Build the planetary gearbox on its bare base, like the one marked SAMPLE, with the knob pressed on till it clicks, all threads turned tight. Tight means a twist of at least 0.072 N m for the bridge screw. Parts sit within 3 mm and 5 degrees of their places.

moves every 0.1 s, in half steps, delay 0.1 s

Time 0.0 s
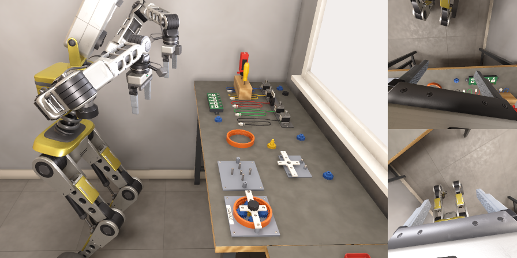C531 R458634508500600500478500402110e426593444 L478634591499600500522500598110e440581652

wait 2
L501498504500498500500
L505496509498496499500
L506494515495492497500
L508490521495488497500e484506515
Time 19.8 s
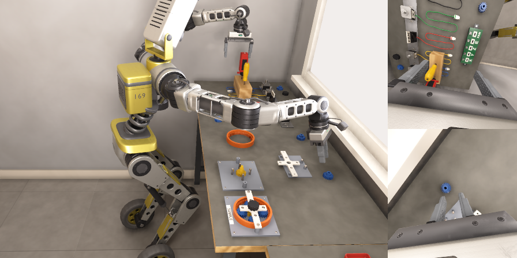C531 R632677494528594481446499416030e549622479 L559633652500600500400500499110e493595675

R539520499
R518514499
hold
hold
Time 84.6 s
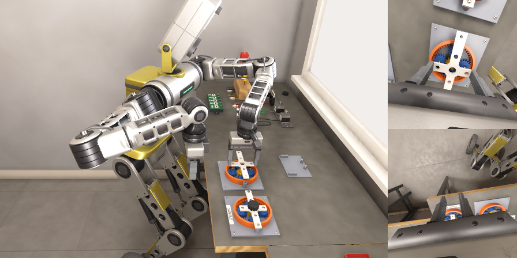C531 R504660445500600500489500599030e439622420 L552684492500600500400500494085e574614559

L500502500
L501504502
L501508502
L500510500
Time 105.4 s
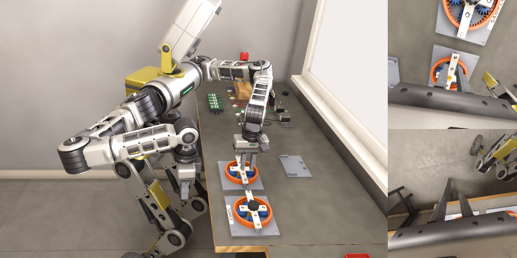C531 R499671434500600500489500599030e429629423 L554676482500600499400500492020e571614553

L500502500e508546500
L501500502502500499540e506546500
L504486536e518522528
L507472577e534496567
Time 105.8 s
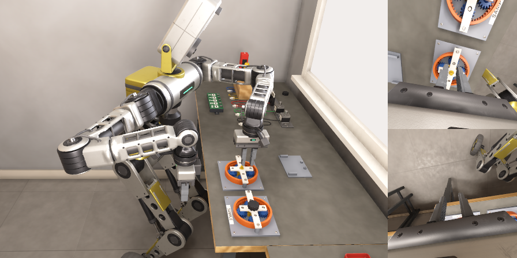C531 R499671434500600500489500599030e429629423 L554676484500600500400500492044e574622555

L512466599e537484587
L511468605500500500500e533486594
L511470605
L511472605
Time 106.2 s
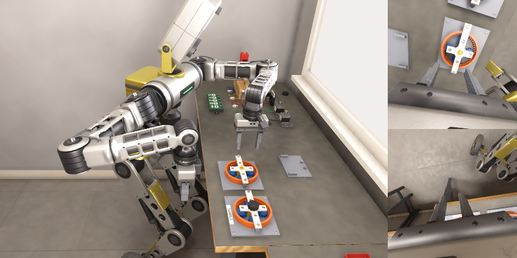C531 R499671434500600500489500599030e429629423 L557669505500600499400500492060e581619576

L509474605
L509476605
L509476605
L510476607
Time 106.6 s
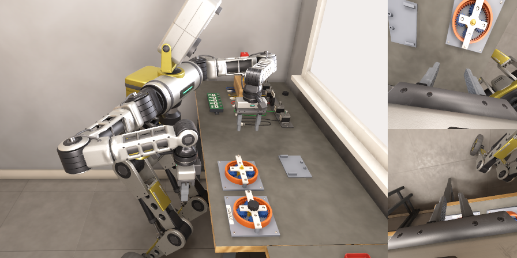C531 R499671434500600500489500599030e429629423 L559663528500600499400500492060e582618599

L512478607
L511478605
L509478605
L510478607
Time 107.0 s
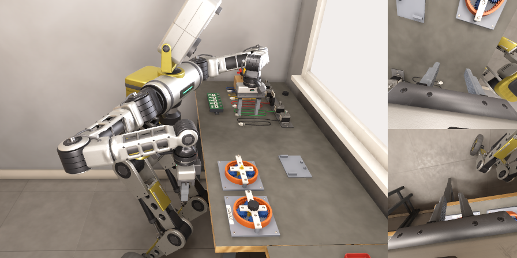C531 R499671434500600500489500599030e429629423 L561658552500600499400500492060e575620624

L510478607502502501500
L512480607
L511480605
L509480604
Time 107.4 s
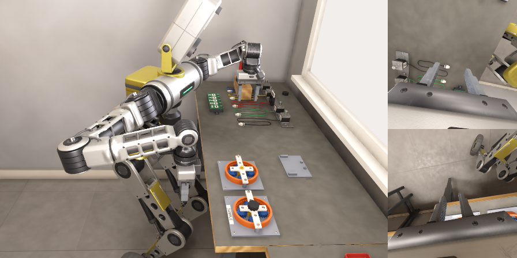C531 R499671434500600500489500599030e429629423 L564653576500600500400500493060e559623646

L507484581
L506490550
L506494534
L503494532
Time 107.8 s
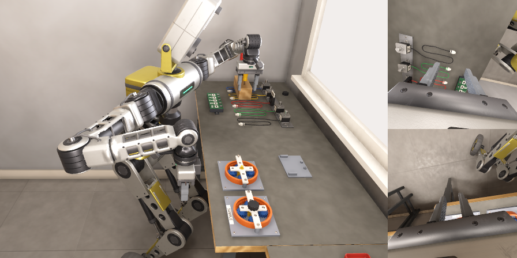C531 R499671434500600500489500599030e429629423 L565650591500600500400499493060e547625655

L503494532
L505494532
Re500502500 L506492544e458498520
L506486573e423488530
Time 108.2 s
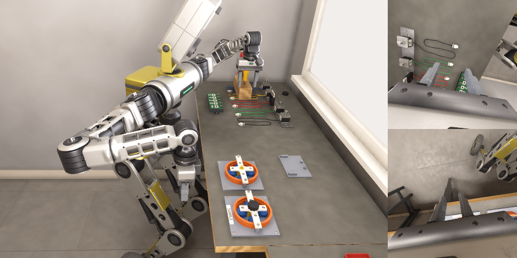C531 R499671434500600500489500599030e429629423 L566649599499600499400499493060e539626659

L509484597e399476533
L511482605e396462523
R500500500 L511480605e406458512
L512482607502502499500e413448502
